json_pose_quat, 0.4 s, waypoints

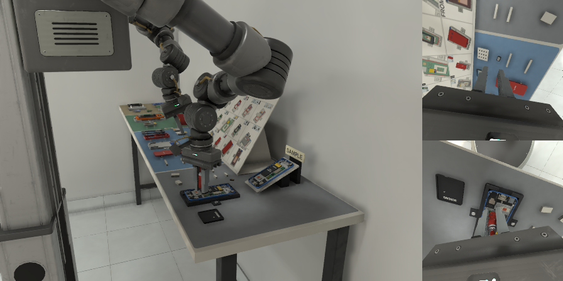R 313 29 40, 0 0 -100, -57 82 0, 15. L 338 348 133, 35 5 -94, -94 1 -35, 22. Base. Camera 105 -773 430, 27 92 -29, 96 -28 0
{"right": {"position": [0.313, 0.029, 0.040], "rotation": [0.001, -0.297, 0.955, -0.001], "gripper": 0.015}, "left": {"position": [0.338, 0.348, 0.133], "rotation": [0.143, -0.695, 0.696, -0.105], "gripper": 0.022}, "base": [0.000, 0.000, 0.000]}

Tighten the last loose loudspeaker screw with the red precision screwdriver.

{"right": {"position": [0.313, 0.029, 0.042], "rotation": [0.001, -0.501, 0.865, -0.001], "gripper": 0.000}}
